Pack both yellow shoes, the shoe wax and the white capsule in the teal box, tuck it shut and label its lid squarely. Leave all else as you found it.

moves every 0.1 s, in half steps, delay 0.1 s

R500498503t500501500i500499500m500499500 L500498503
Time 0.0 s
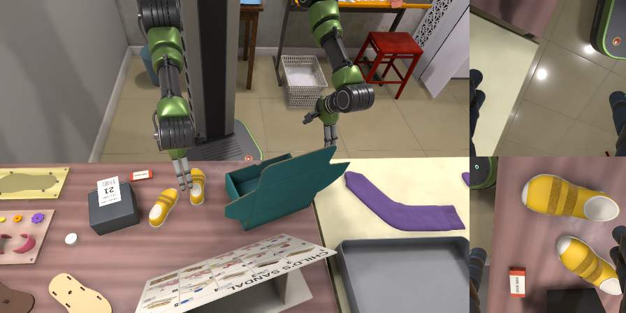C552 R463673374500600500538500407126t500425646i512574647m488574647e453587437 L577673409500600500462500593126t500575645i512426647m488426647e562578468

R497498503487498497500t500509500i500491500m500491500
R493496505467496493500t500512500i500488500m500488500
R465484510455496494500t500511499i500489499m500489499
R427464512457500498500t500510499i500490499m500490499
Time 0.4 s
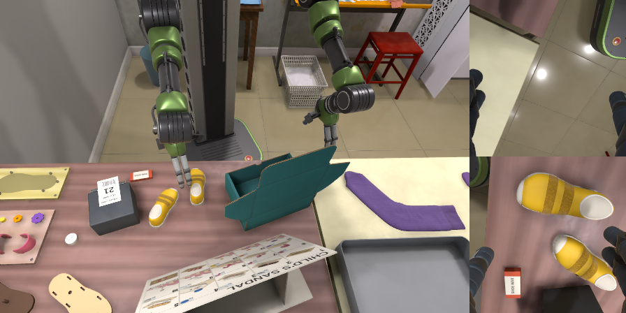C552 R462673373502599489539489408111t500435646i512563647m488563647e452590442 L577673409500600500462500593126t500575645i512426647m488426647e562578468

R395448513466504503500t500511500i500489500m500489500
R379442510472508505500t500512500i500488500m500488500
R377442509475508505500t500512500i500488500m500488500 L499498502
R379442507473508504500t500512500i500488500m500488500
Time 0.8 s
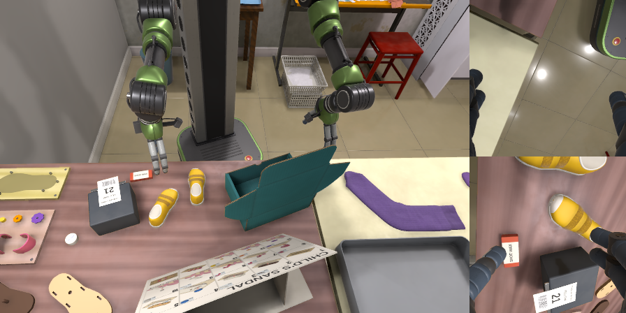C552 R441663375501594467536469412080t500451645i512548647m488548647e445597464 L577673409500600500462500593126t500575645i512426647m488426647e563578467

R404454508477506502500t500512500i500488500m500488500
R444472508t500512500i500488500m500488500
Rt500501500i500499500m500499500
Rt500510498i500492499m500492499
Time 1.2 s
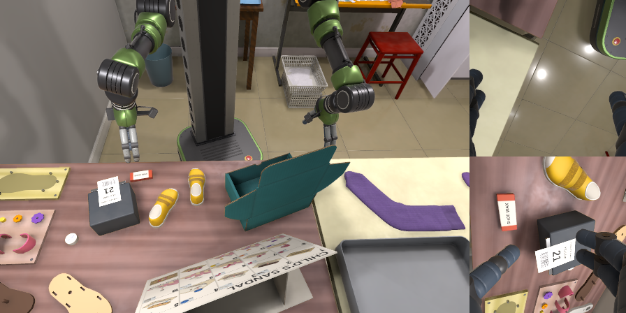C552 R429657375500591458534461415056t500463646i512536647m488536647e443598470 L577673409500600500462500593126t500575645i512426647m488426647e562578467

Rt500504500i500496500m500496500
R502500501499500502500t500510498i500492499m500492499
Rt500520495i500484497m500484497
R503508505504502501500t500504500i500496500m500496500
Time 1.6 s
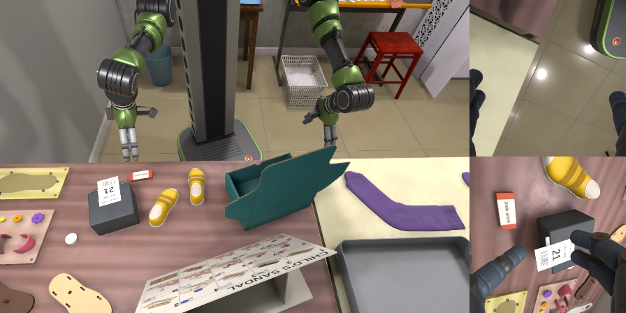C552 R429657375499591458535460415042t500471644i512530646m488530646e443598470 L577673409500600500462500593126t500575645i512426647m488426647e562578467

R514544514519508503500t500493502i500504501m500504501
R527584523534514503500
R536612528547518503500
R536612528547518503500
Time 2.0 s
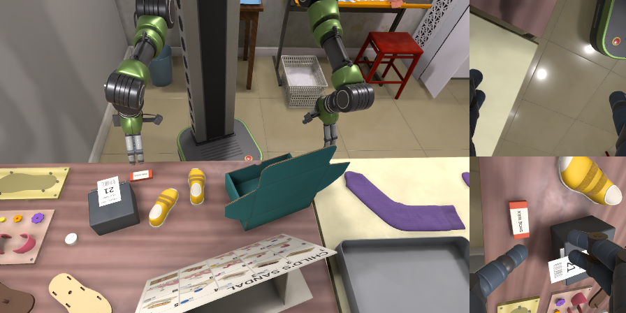C552 R432667378496595470530472409043t500469645i512530646m488530646e443598466 L577673409500600500462500593126t500575645i512426647m488426647e562578467

R524574521533512502500
R511534515
hold
hold
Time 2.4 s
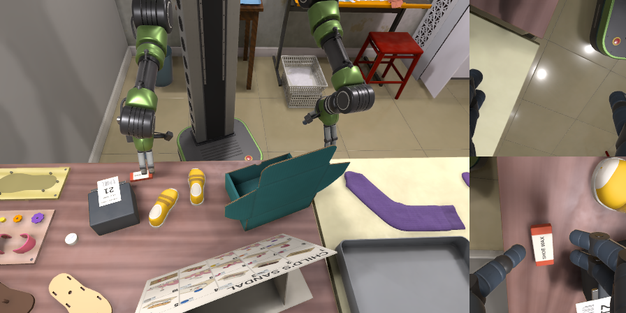C552 R436679381493599488524490403045t500468645i512531646m488531646e444595453 L577673409500600500462500593126t500575645i512426647m488426647e562578468

R500496503500500500500
R502498501
hold
hold
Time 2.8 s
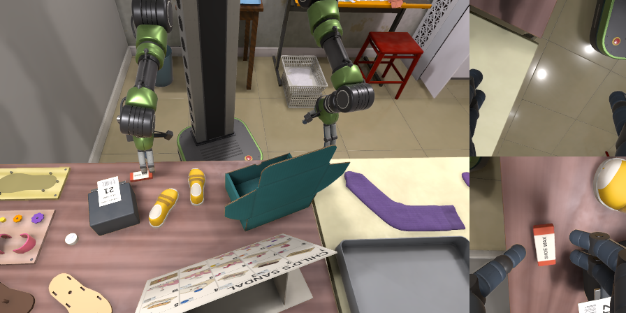C552 R436679381493599488524490403045t500468645i512531646m488531646e444594453 L577673409500600500462500593126t500575645i512426647m488426647e562578468

hold
R499496504
hold
hold
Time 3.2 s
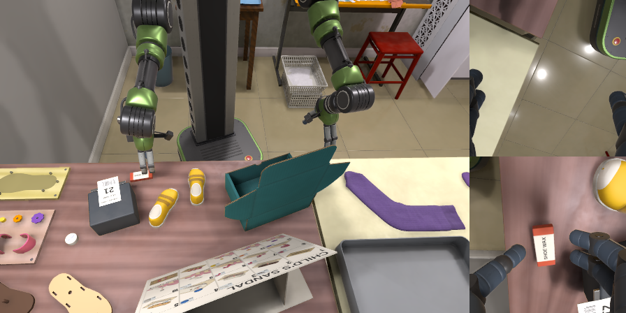C552 R436679381493599488524490403045t500468645i512531646m488531646e444595453 L577673409500600500462500593126t500575645i512426647m488426647e562578468

hold
hold
R488522498507502501500
R477546493514504499500
R471558491516504500500
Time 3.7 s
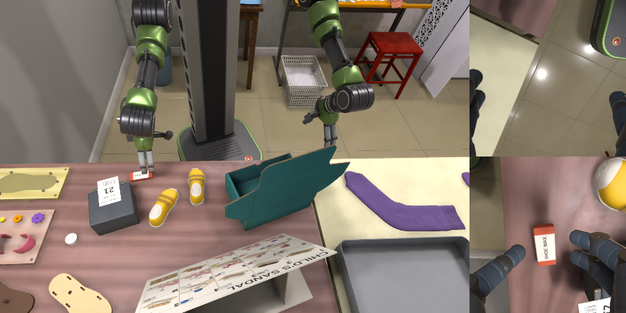C552 R435680381493599489524491403045t500468645i512531646m488531646e444594452 L577673409500600500462500593126t500575645i512426647m488426647e562578467

R474558494514502499500
R484550497
R493542502
R499526504502500501500
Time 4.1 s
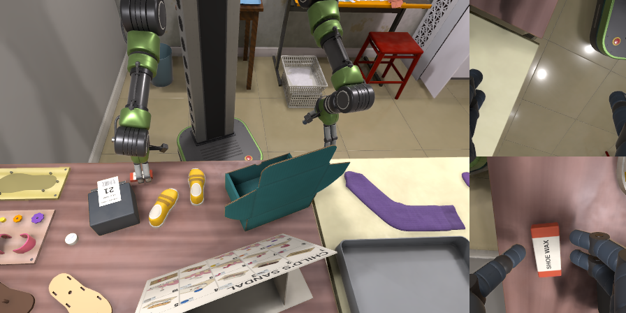C552 R431692380494600498522500403046t500468645i512531646m488531646e441585434 L577673409500600500462500593126t500575645i512426647m488426647e562578468

R500510506
hold
Rt500504500i500497501m500496500
Rt500511500i500489501m500489500
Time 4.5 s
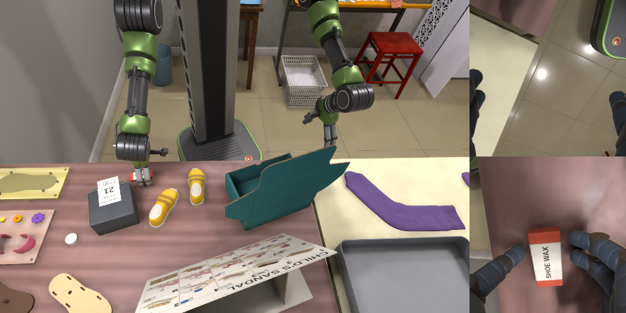C552 R430694380493600498522500403045t500468645i512530646m488531646e441583430 L577673409500600500462500593126t500575645i512426647m488426647e562578468

Rt500512500m500489500
Rt500510500i500488500m500489500
Rt500499500i500495500m500501500
Rt500502499i500498499m500498499
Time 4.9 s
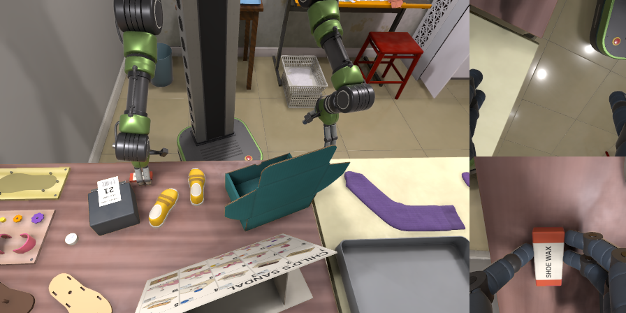C552 R431693379493600498522499403029t500478646i512524647m488522647e441583431 L577673409500600500462500593126t500575645i512426647m488426647e562578468

Rt500507497i500495498m500495498
Rt500511497i500492498m500492498
Rt500511496i500491498m500491497
Rt500510497m500490497
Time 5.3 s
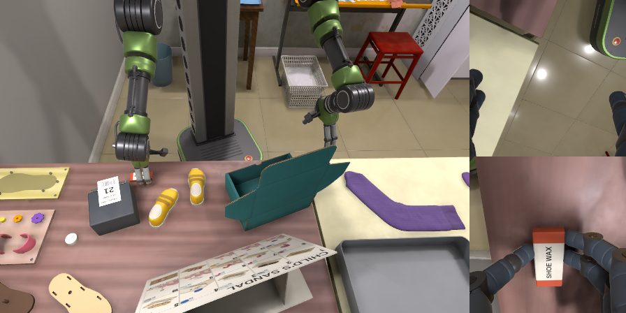C552 R430694379493600498522499402028t500479645i512524646m488522647e441583431 L577673409500600500462500593126t500575645i512426647m488426647e562578468

hold
Ri500491498
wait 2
R507476511502496501500
R514450514502492501500
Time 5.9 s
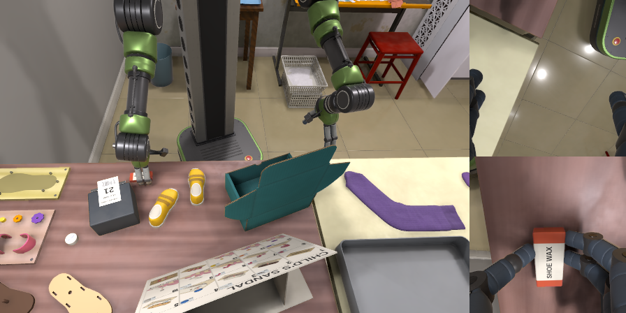C552 R430694379493600498522500402027t500479645i512524646m488522646e441584432 L577673409500600500462500593126t500575645i512426647m488426647e562578468

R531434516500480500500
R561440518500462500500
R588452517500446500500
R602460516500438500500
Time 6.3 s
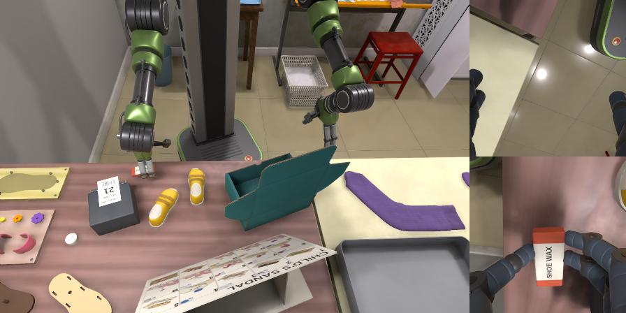C552 R437684382493600497537500407027t500479645i512524646m488522646e446592446 L577673409500600500462500593126t500575645i512426647m488426647e562578468

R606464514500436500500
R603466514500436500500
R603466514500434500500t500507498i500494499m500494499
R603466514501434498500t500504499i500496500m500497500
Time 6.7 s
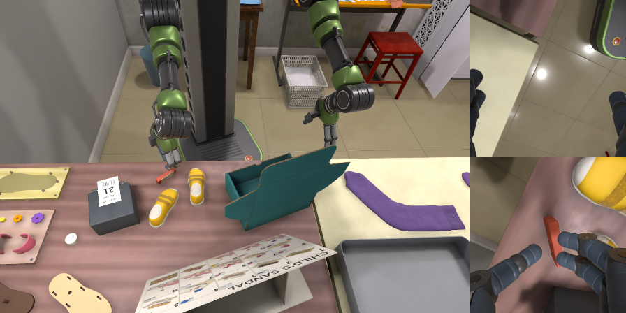C552 R454679383494600495566500425012t500487642i512517644m488514644e451594453 L577673409500600500462500593126t500575645i512426647m488426647e562578467

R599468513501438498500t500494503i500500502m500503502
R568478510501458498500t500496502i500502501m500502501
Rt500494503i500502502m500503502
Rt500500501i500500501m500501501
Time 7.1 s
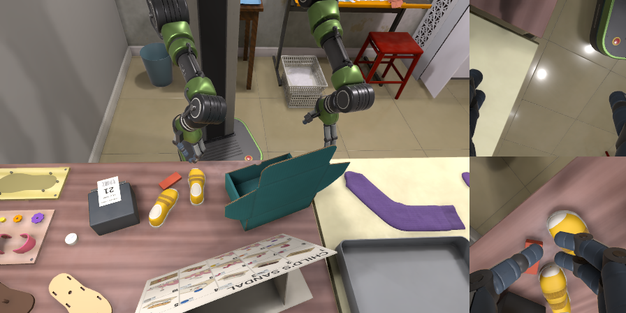C552 R471673385497600494589501454013t500485644i512516646m488514645e455595457 L577673409500600500462500593126t500575645i512426647m488426647e562578468

Rt500504499i500496499m500497499
Rt500496500i500503500m500504500
R480508496501514498500t500486501i500512501m500513501
R456518487502534494500t500482501i500516501m500517501
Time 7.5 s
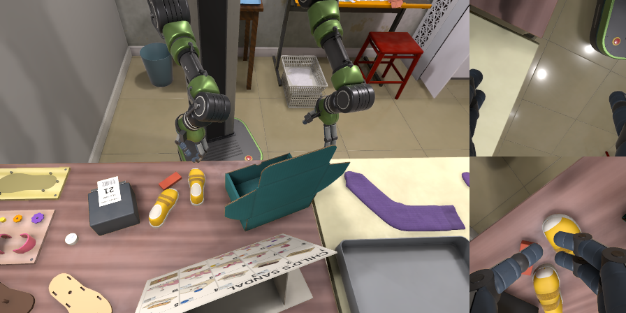C552 R471673385497600495589500455016t500483644i512517646m488516646e455595457 L577673409500600500462500593126t500575645i512426647m488426647e562578468

R436528480503548490500
R430530477505552488500
R446522483504540493500
hold
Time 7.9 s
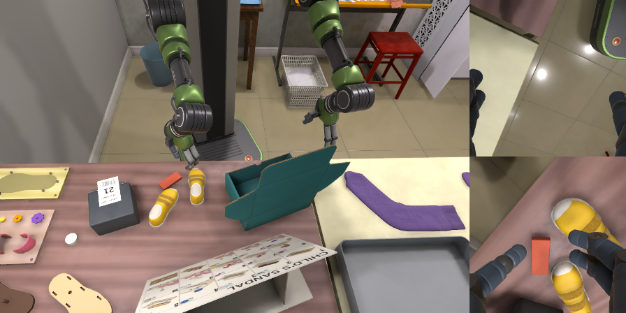C552 R462678382501600497576497435045t500468645i512530647m488530647e453594452 L577673409500600500462500593126t500575645i512426647m488426647e562578468

hold
R499498504
R502498504500500500500
R500500503
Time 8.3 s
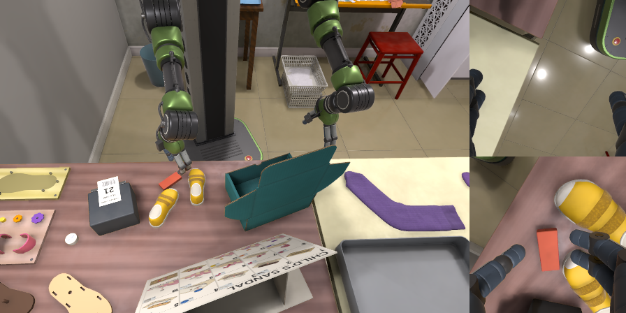C552 R459679381502600498570497428046t500468645i512531647m488531647e452593449 L577673409500600500462500593126t500575645i512426647m488426647e562578468

R492518494
R483542486
R479556482
R480558483
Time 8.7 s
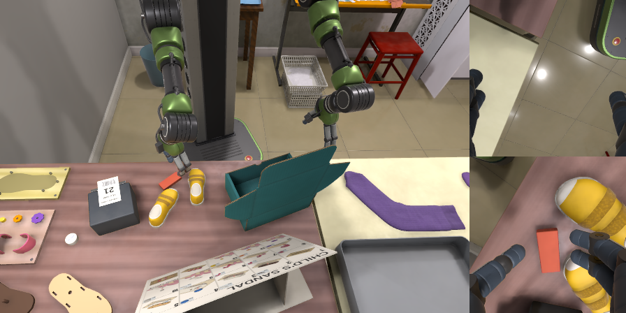C552 R458682380502600498570497428047t500468645i512531647m488531647e452592446 L577673409500600500462500593126t500575645i512426647m488426647e562578468

R488552490
R495544496
R499530502
hold
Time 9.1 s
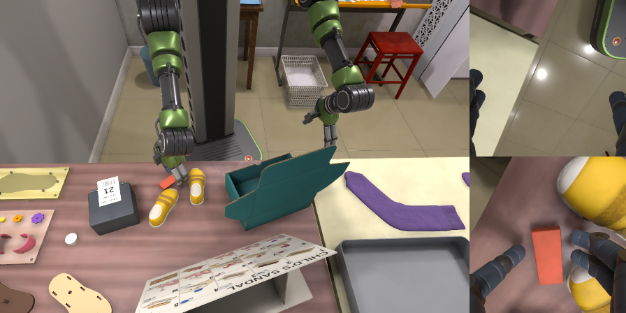C552 R455692377502600498570497428047t500468645i512531647m488531647e453586436 L577673409500600500462500593126t500575645i512426647m488426647e562578468

hold
Rt500502501i500497500m500498500
Rt500510501i500489500m500489500
Rt500511501i500488500m500488500
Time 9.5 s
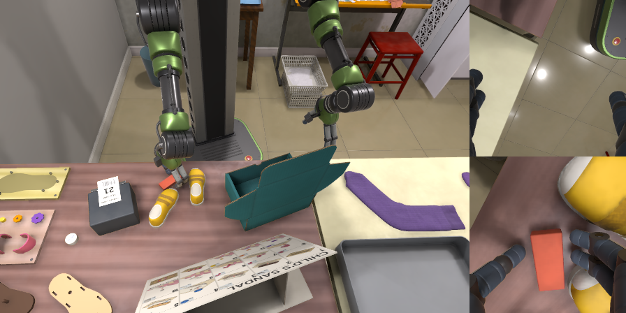C552 R455694377502600498570498428044t500469645i512530647m488530647e453584433 L577673409500600500462500593126t500575645i512426647m488426647e562578468

Rt500512500i500489500m500488500
Rt500506500i500494500m500495500
Rt500503499i500499499m500499499
Rt500508497i500496498m500496498
Rt500514495i500492497m500492497
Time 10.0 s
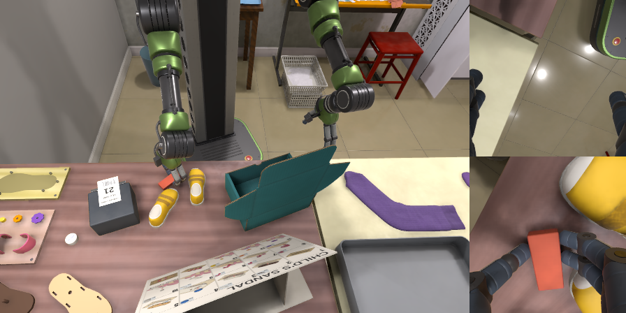C552 R455693378501600499570498428029t500474646i512520647m488520647e454584433 L577673409500600500462500593126t500575645i512426647m488426647e562578467

Rt500515495i500491497m500491497
Ri500490497
Rm500491497
hold
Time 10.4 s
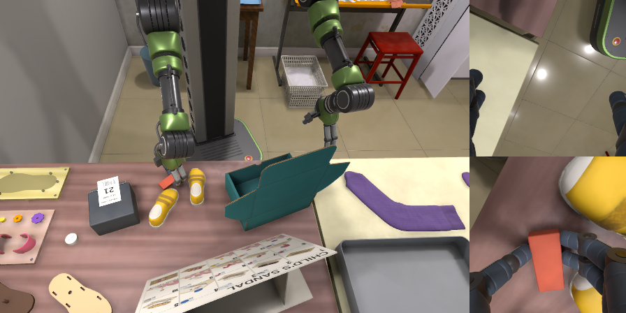C552 R455694378501600498570498428027t500476645i512519646m488520646e453584433 L577673409500600500462500593126t500575645i512426647m488426647e562578467

hold
R506470500498494499500
R511436499498490499500
R530406502498474499500
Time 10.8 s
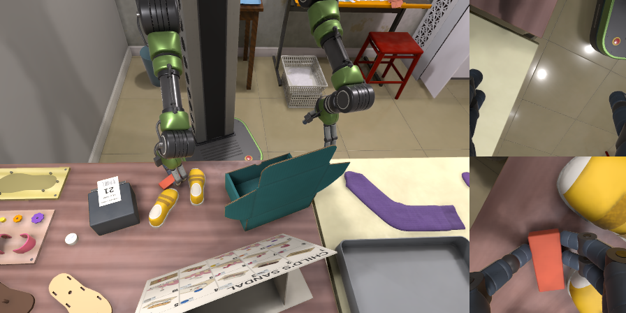C552 R456690377502600498572497430027t500476645i512519646m488520646e453587438 L577673409500600500462500593126t500575645i512426647m488426647e562578468

R557392507498456499500
R588398514498440499500
R613412522500432500500
R626432531500428500500
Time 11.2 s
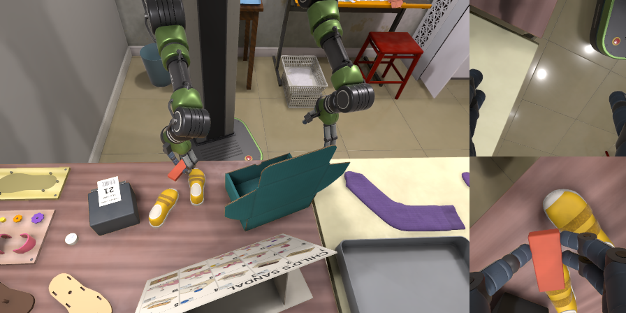C552 R469673378503600498589496455026t500476645i512519646m488520646e455593450 L577673409500600500462500593126t500575645i512426647m488426647e562578468

R632446539500428500500
R634462545498428499500
R636476552498428499500
R609486545498444499500
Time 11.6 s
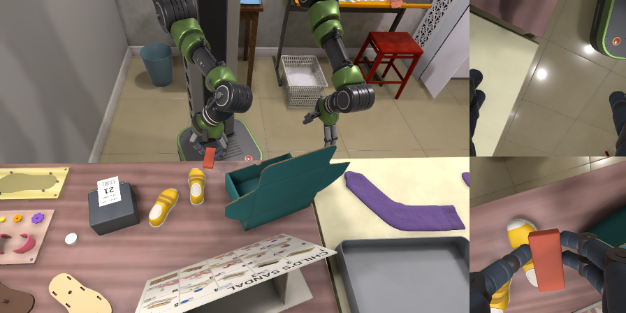C552 R492666385504600499600496498026t500476645i512519646m488520646e461594457 L577673409500600500462500593126t500575645i512426647m488426647e562578468

R563492527500466500500
hold
hold
hold
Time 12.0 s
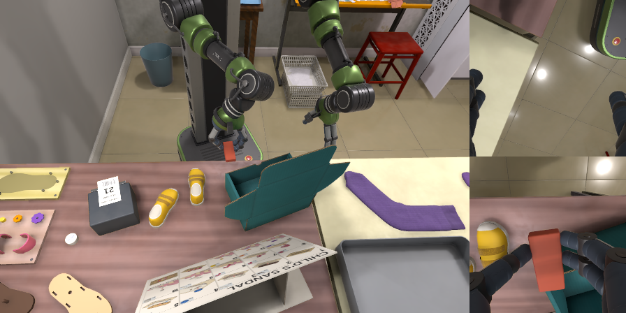C552 R501665389503600500599497513026t500476645i512519646m488520646e463594459 L577673409500600500462500593126t500575645i512426647m488426647e562578468

hold
hold
Rt500512497m500490497
R497498503
hold
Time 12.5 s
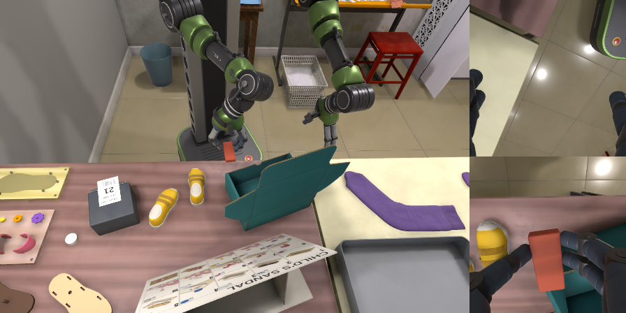C552 R500665389504600500599496513026t500476645i512519646m488520646e463594459 L577673409500600500462500593126t500575645i512426647m488426647e562578468

hold
hold
R499500502 B501499502
B508494512
B519487528
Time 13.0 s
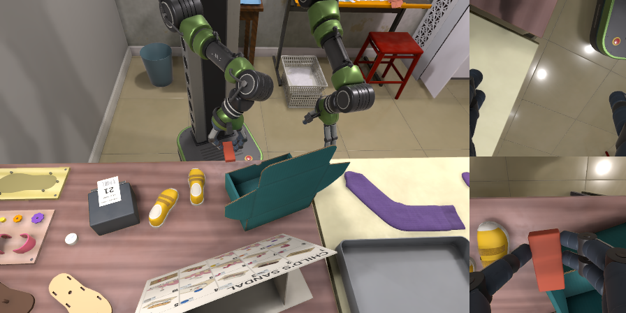C552 R501665389504600500599496513027t500476645i512519646m488520646e463594457 L577673409500600500462500592126t500575645i512426647m488426647e563578467

B531479545
B538474556
B541472560
B538474557
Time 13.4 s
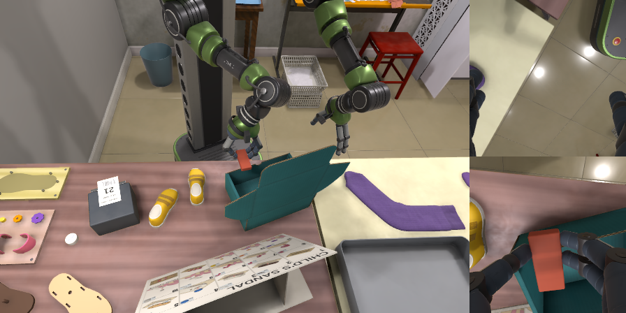C552 R514664378504600500597496525027t500476645i512519646m488520646e469594442 L587672408500600500451500587126t500575645i512426647m488426647e566578463

B531479546
B519487529
hold
hold
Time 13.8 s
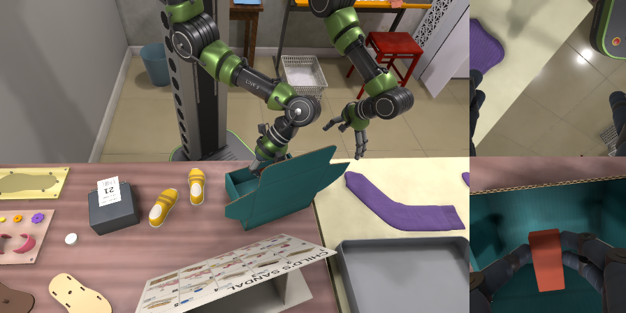C552 R531666365503600501592496538027t500476645i512519646m488520646e476594425 L600673404500600501440499580126t500575645i512426647m488426647e570579459

hold
hold
hold
hold
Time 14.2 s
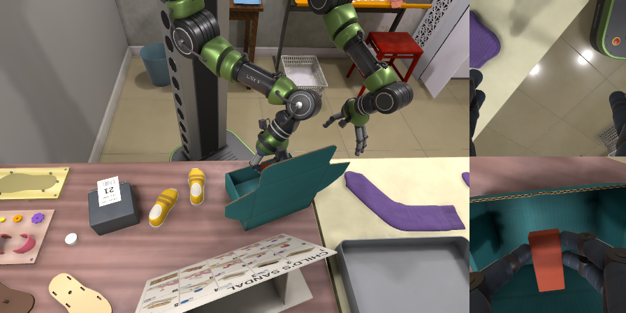C552 R530664368504600500592497538027t500476645i512519646m488520646e477594425 L599673408500600500440500580126t500575645i512426647m488426647e570578459

hold
hold
hold
hold
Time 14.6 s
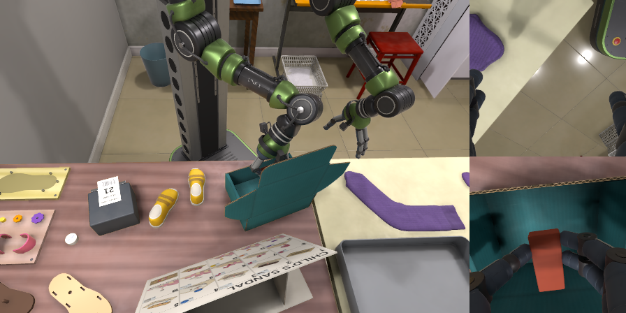C552 R530665366504600501593496538027t500476645i512519646m488520646e476594425 L599673406500600500440499580126t500575645i512426647m488426647e570578459

hold
hold
R501500496
R502500494502500501500 L499498502
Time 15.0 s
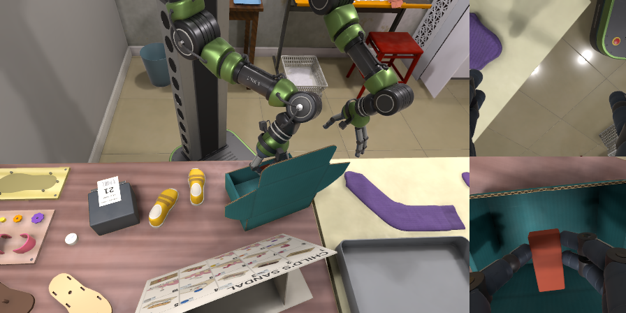C552 R530665367504600501592496538027t500476645i512519646m488520646e477594425 L599673406500600500440500580126t500575645i512426647m488426647e570578459

R501500496
hold
R499498502
L497498503
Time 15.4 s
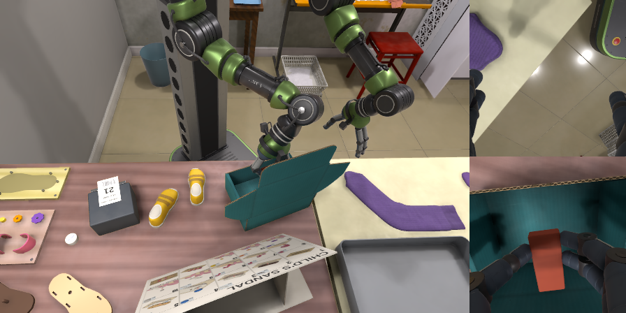C552 R531665366503600502593497538027t500476645i512519646m488520646e477594424 L599673406500600500440500580126t500575645i512426647m488426647e570578459

Ri500489496
R500504500
R501526493
R504554485
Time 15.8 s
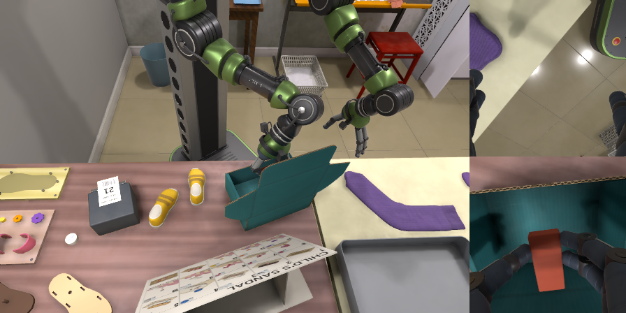C552 R531666366503600501593497538027t500476645i512519646m488520646e478593423 L599673406500600500440500580126t500575645i512426647m488426647e570578459

R503582487
R504596493
R500596500498502499500
R499586502
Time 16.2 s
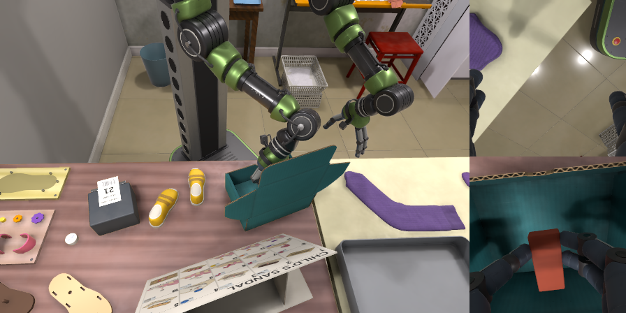C552 R532678363503600502592497538027t500476645i512519646m488520646e482591419 L599673406500600500440500580126t500575645i512426647m488426647e570578459

R497568503
R497550503t500509498i500492498m500492498
R497528503t500503499i500497499m500497499
Rt500499500i500501500m500501500
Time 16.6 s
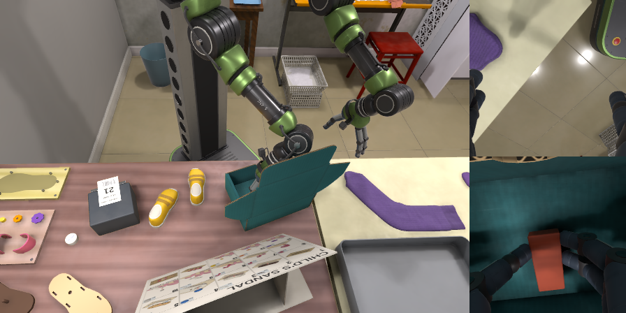C552 R532691363503600501593497537027t500476645i512519646m488520646e490586414 L599673406500600500440500580126t500575645i512426647m488426647e570578459

Rt500498500i500502500m500502500
Rt500497500i500503500m500503500
Rt500496500i500503500m500503500
hold
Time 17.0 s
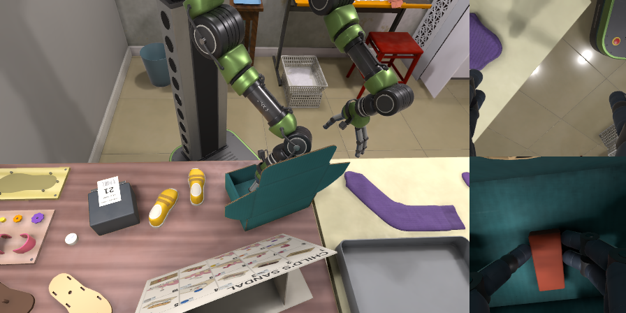C552 R532693364503600501593497537032t500474645i512523647m488523646e491585413 L599673406500600500440500580126t500575645i512426647m488426647e570578459

Rt500496500
hold
hold
Rt500498501
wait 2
R499466502
R499434502
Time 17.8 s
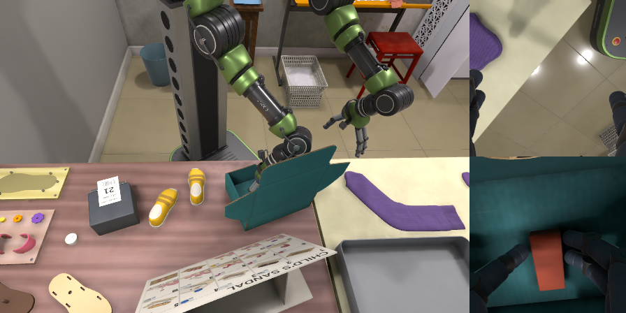C552 R532692364503600501593497537037t500470645i512524647m488525646e490586413 L599673406500600500440500580126t500575645i512426647m488426647e570578459

R496404502t500498500i500505500m500505500
R486388501500498500500t500497500i500508500m500507500
R469376500500496500500
R433392493500494500500
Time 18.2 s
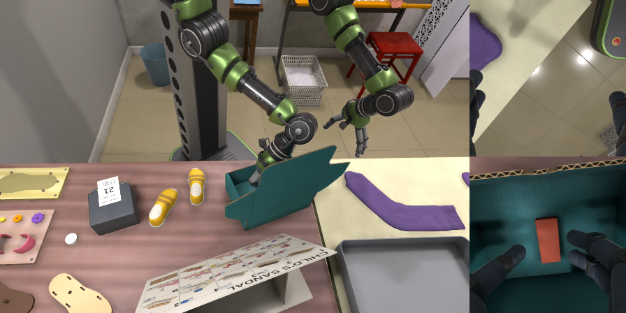C552 R530674363503600501592497538046t500468646i512530647m488530647e479593421 L599673406500600500440500580126t500575645i512426647m488426647e570578459

R395420488500490500500
R367444484502488501500
R355454482500486503500
R352456483499486502500
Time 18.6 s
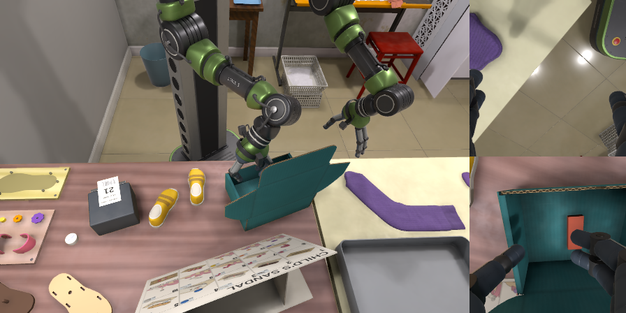C552 R513663361503600502590496543048t500467646i512532647m488532647e468597428 L599673406500600500440500580126t500575645i512426647m488426647e570578459

R352458483499486502500
R354462481499486502500
R355466480499486502500
R353474478499486502500
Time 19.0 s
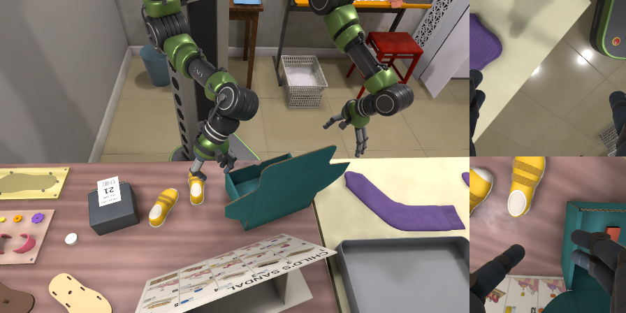C552 R484655357503600502586496552048t500467646i512532647m488532647e454599440 L599673406500600500440500580126t500575645i512426647m488426647e570578459

R352480474499486502500
R351488471499486502500
R351494469499486502500
R352500467499486502500
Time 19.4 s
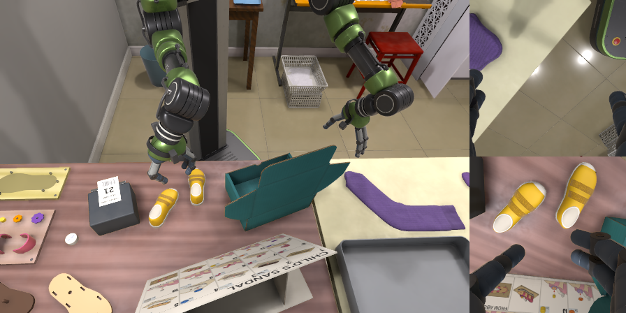C552 R461652353503600502581496558048t500467646i512532647m488532647e451599445 L599673406500600500440500580126t500575645i512426647m488426647e570578459

R352506467499486502500
R354508465499486502500
R352512464499486502500
R354514463499486502500
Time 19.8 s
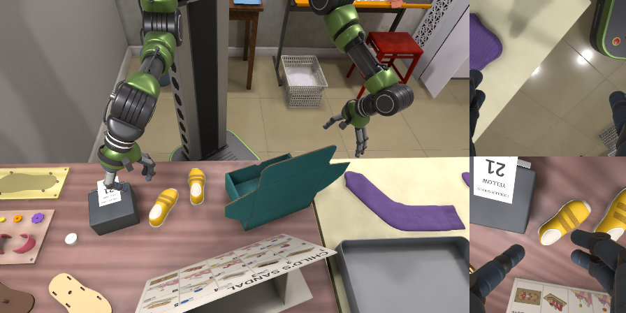C552 R433654346503600502575496566048t500467646i512532647m488532647e451599442 L599673406500600500440500580126t500575645i512426647m488426647e570578459

R355522461499486502500
R359532457499486502500
R364546453499484502500
R374562451499484502500
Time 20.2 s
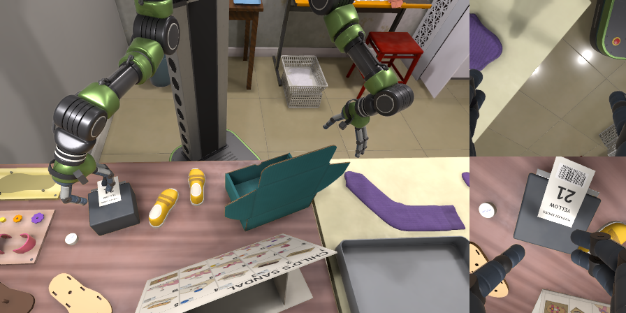C552 R411658339503600503570496571048t500467646i512532647m488532647e449599434 L599673406500600500440500580126t500575645i512426647m488426647e570578459

R384578449499486502500
R393590447499486502500
R405592446499486502500
R434568463
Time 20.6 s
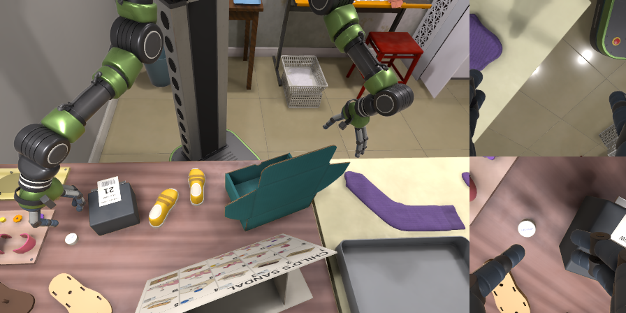C552 R390672330502600503563496577048t500467646i512532647m488532647e440595419 L599673406500600500440500580126t500575645i512426647m488426647e570578459

R467534480
hold
R502498501
hold
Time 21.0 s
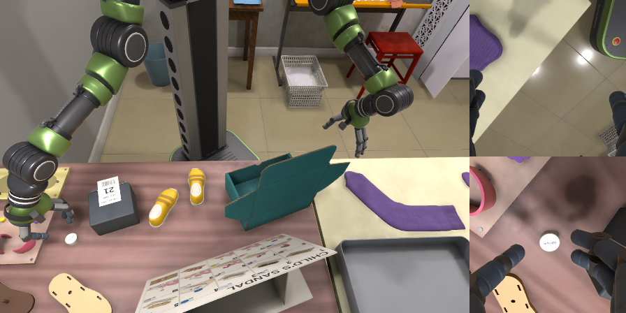C552 R384679326502600503561496579048t500467646i512532647m488532647e433591409 L599673406500600500440500580126t500575645i512426647m488426647e570578459

hold
hold
hold
R502500501
